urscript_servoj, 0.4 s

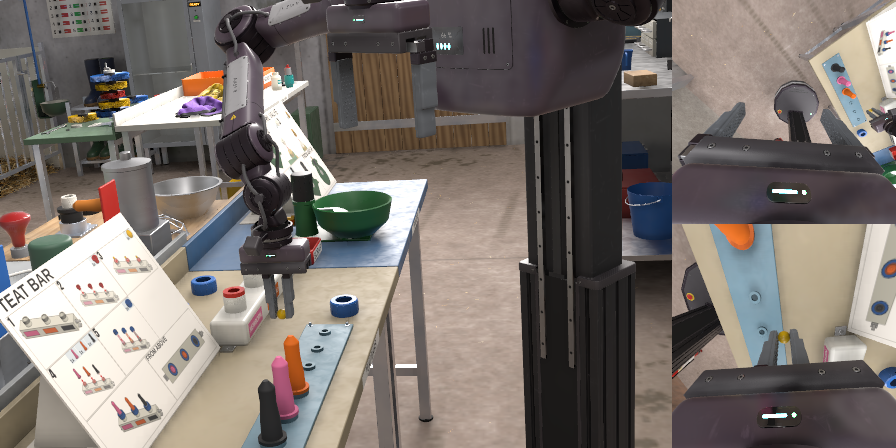R joints 61 70 -105 114 -53 -25 87, 307 -294 93, 0 0 -100, 64 -77 0, 16. L joints 140 34 -125 105 -77 38 152, 467 182 482, 0 0 -100, 0 -100 0, 110. Torso joints 899. Base. Camera 1075 863 639, -59 -76 -28, -77 63 -9
servoj([1.0640, 1.2156, -1.8410, 1.9836, -0.9190, -0.4374, 1.5234]) # right
rq_move(217) # right
servoj([2.4504, 0.5981, -2.1886, 1.8317, -1.3422, 0.6567, 2.6553]) # left
rq_move(0) # left
set_torso([0.899])
set_base([0.000, 0.000, 0.0000])

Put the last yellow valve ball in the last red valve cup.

servoj([1.0927, 1.4680, -1.7959, 1.9715, -0.9247, -0.2982, 1.2891]) # right
rq_move(229) # right
servoj([2.4494, 0.5964, -2.1892, 1.8294, -1.3419, 0.6567, 2.6544]) # left
set_base([0.000, 0.000, 0.0003])
